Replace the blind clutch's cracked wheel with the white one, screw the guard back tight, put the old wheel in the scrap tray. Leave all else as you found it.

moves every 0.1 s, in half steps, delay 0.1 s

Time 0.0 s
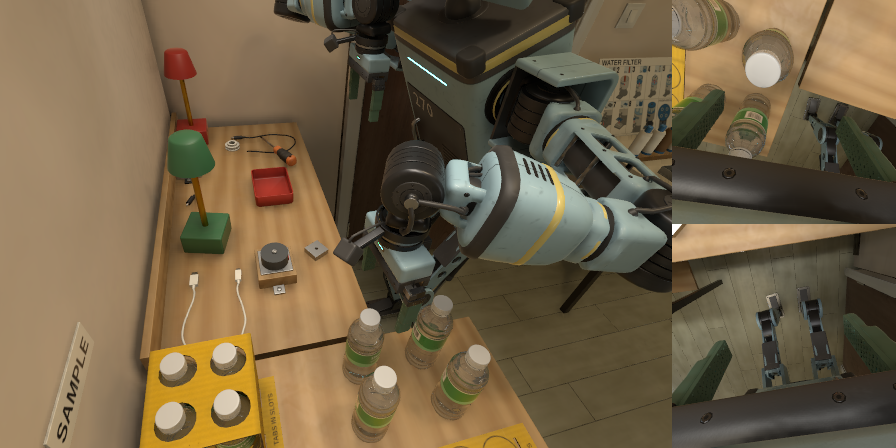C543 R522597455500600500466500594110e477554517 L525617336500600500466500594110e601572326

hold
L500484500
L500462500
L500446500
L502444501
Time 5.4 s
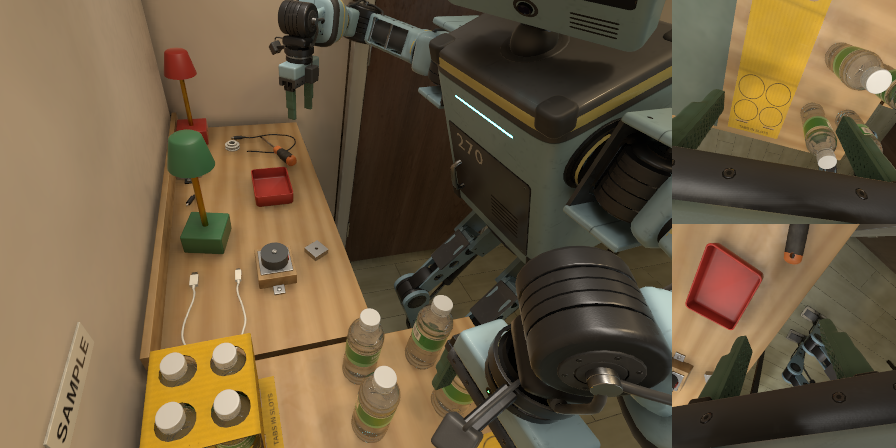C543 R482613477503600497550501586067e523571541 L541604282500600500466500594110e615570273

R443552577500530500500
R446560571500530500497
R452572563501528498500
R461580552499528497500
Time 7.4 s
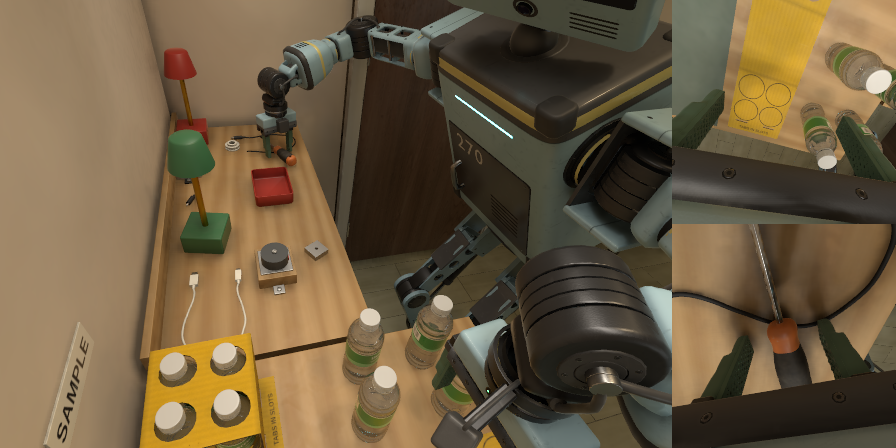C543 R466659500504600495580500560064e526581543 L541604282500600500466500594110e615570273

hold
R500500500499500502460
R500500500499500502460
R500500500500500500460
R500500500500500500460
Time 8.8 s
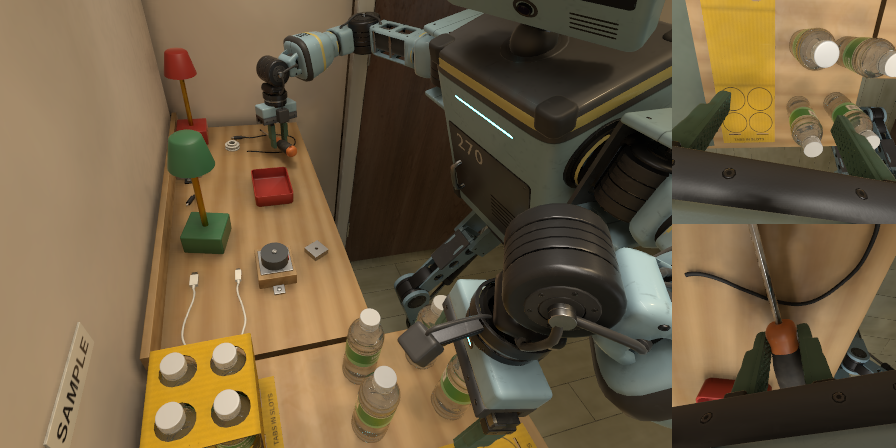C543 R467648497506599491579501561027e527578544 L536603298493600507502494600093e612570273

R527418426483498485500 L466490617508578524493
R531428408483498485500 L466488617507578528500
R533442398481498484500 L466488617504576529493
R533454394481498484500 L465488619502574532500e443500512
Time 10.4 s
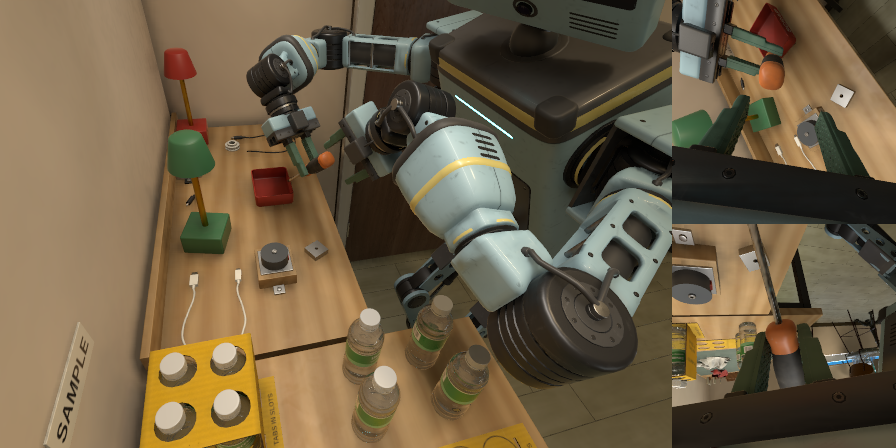C543 R494617414546571447576500565027e501582515 L507596398455573552553569450065e557577297

hold
L499500497499500502500
hold
L500500500
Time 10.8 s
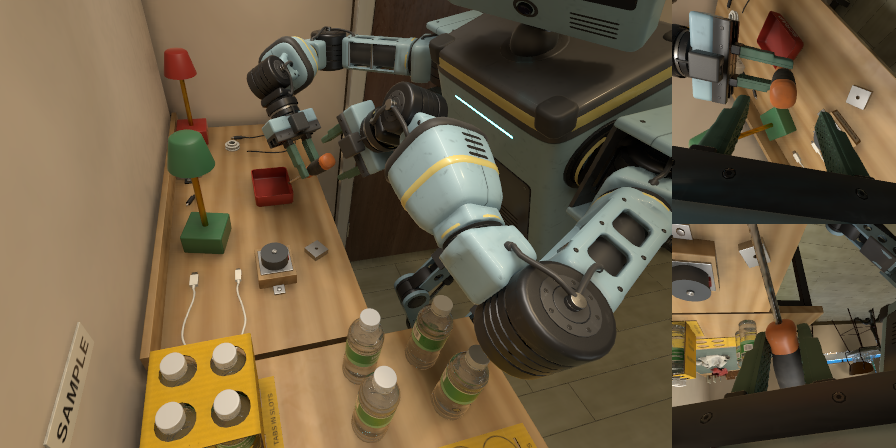C543 R495617413546571446576500565027e500582514 L506597400454571554546571446065e555578300

hold
R499500502
hold
R499500502
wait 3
L497508507
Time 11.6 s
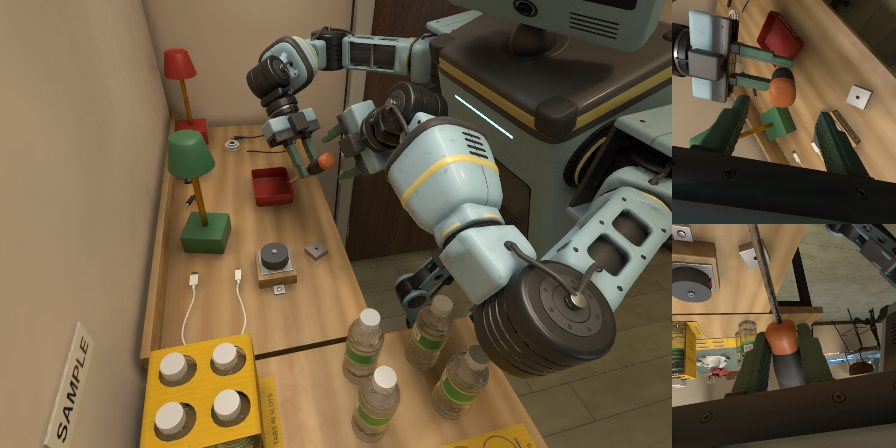C543 R495617414546571446576500565027e501582514 L506597401454571554546571446065e555578300

L491516518502500501500
L487524527e484508519
L483530532
L479534534
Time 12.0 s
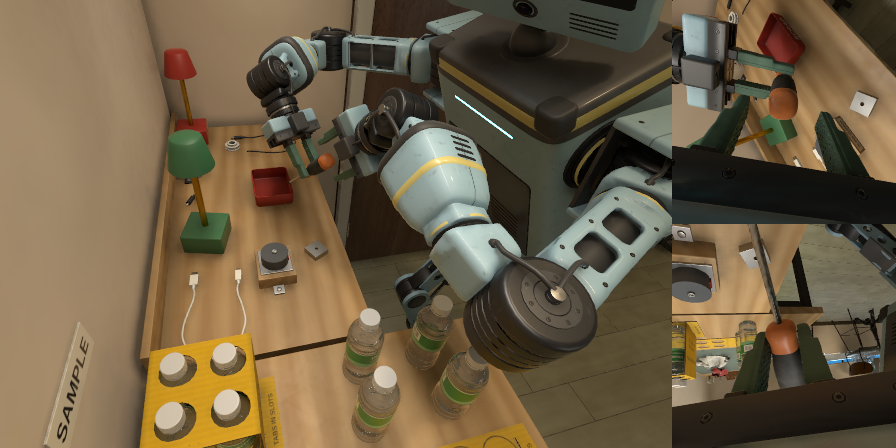C543 R495617414546571447576500565027e501582514 L503601405454570554546571446065e553579303

L475538533
L477536529
L480532524
L486522515
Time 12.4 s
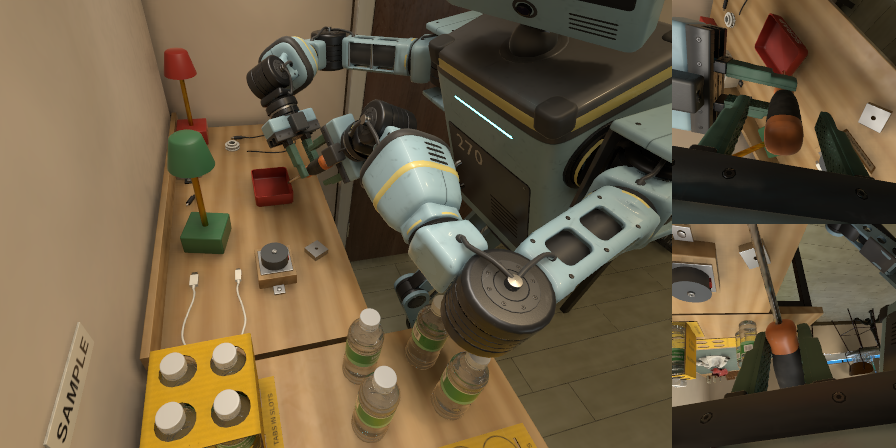C543 R495617414546571446576500565027e501582514 L498609412454570554546571446065e548584309

L493514510
L497506505
hold
hold
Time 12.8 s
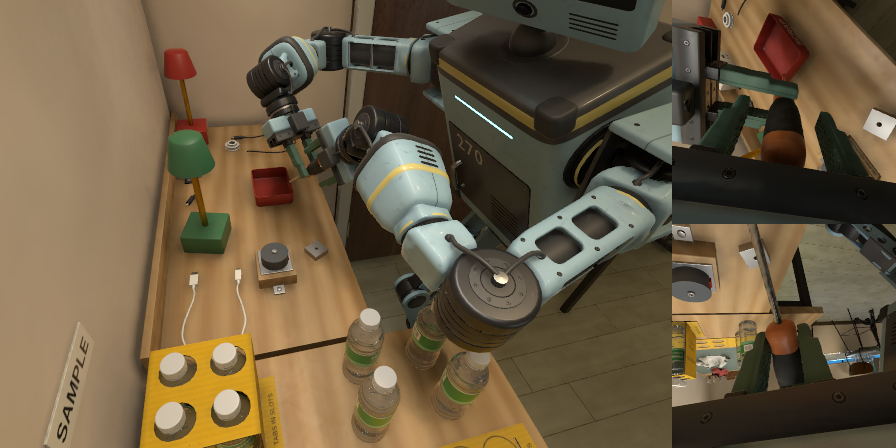C543 R495617414546571446576500565027e501582514 L497611414454570554545571447065e547586312

L500498500500500500460
L500498500500500500460
L500500500500500500460
L500500500500500500460
L501500498500500500469
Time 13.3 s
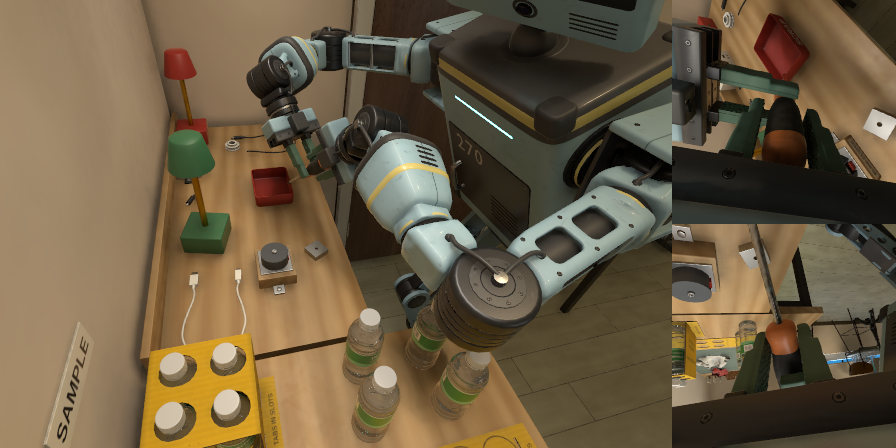C543 R495617414546571446576500565027e501582514 L497611414454570554546571447031e547586312

hold
L500500500
hold
hold
R500500500500500500529
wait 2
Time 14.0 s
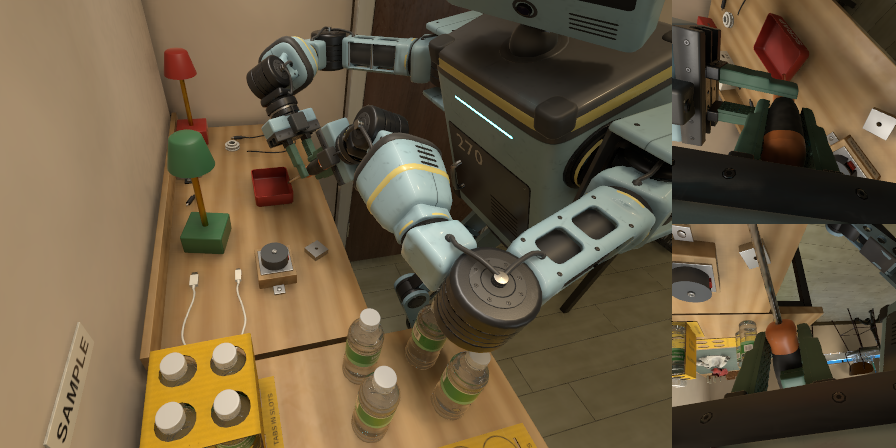C543 R495617414546571446576500565027e501582514 L497611414454570554546571447029e547586312

hold
hold
hold
R496492505
R489480514
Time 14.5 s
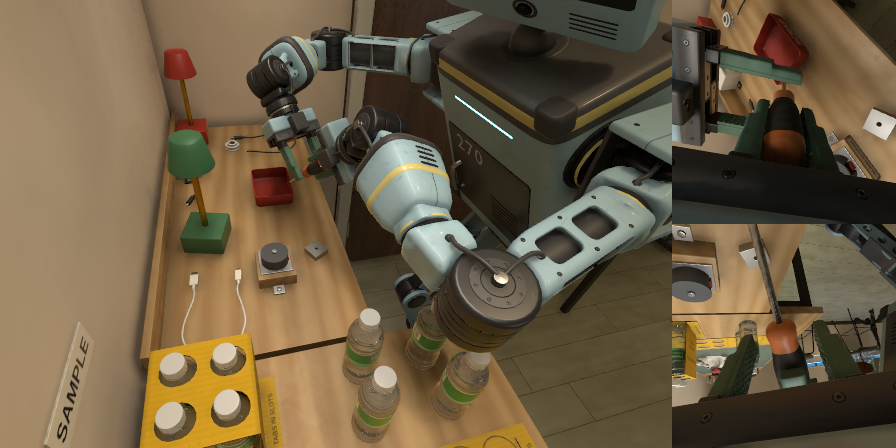C543 R495617414546571446576500565056e501582514 L497611414454570554546571446029e547586312

R483472527500496504503 L499498497498502499500
R481474540502488514500 L495496496496504500500
R491492547505474531511 L486490482485510499500
R509526551509454551500 L474484461467524495500
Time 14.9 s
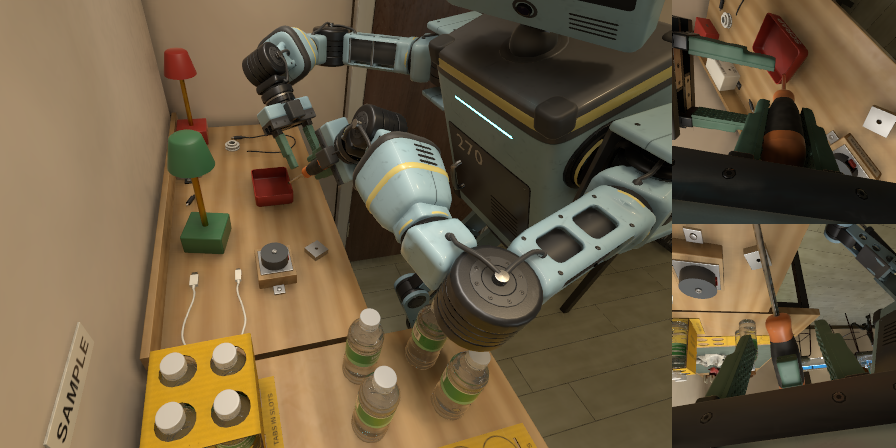C543 R491612419544574449573504568059e502580516 L496611413455571554545570445029e547585312

R523554549513438562511e508486515 L463472442451538492500
R530568543519428562500 L455466432442548487500
R532572540523426558500 L451464426441554485500
R532570535527426551500 L451466421445558480500
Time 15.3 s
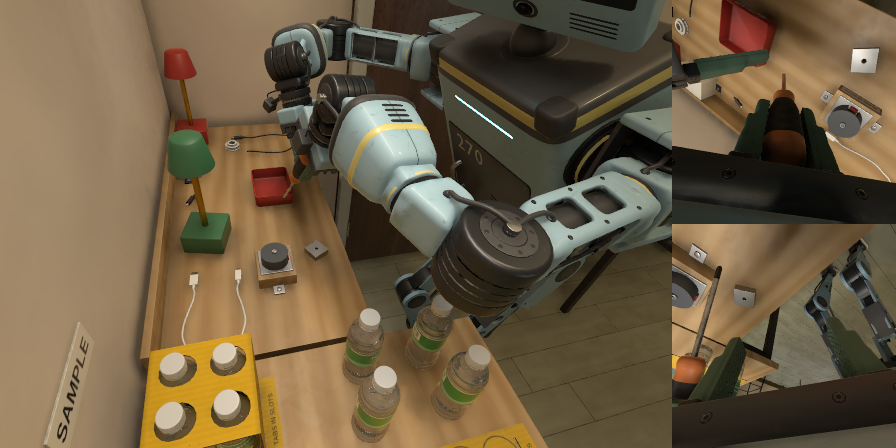C543 R496623431522594476523519595080e503578519 L487605399475591532526538411029e542565319

R528558529527434542500 L454472425450558478500
R520540518522452528500 L461482437459550478500
R512524512515472516503 L472492453470536483500
R506510505506488505500 L485498475484518492500
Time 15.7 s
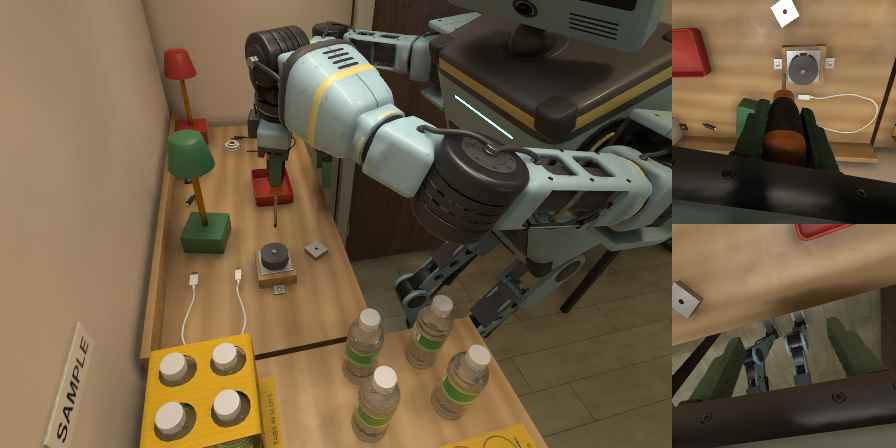C543 R501634436502600497479503598080e501579515 L478600386496600507494507400029e538558332

hold
R501500498500500500500
hold
hold
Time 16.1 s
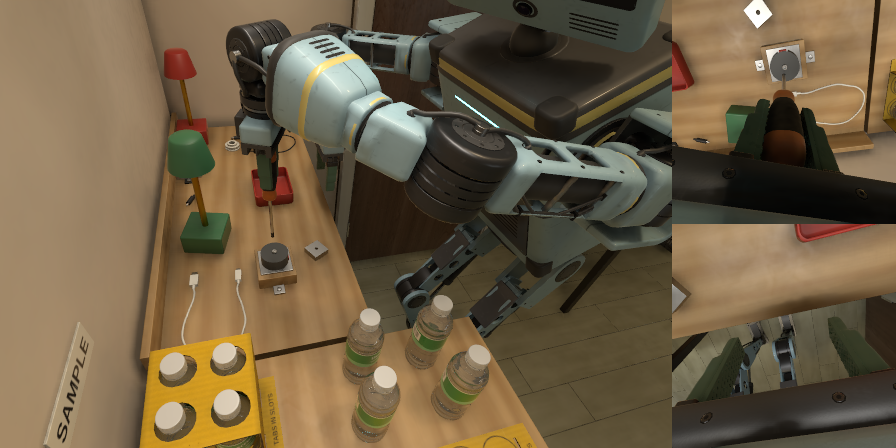C543 R502635437499600500474500596083e500580514 L477599382500600500486500401029e537557336

hold
hold
L501512498500502500500
L501526498
L501532498500502500500
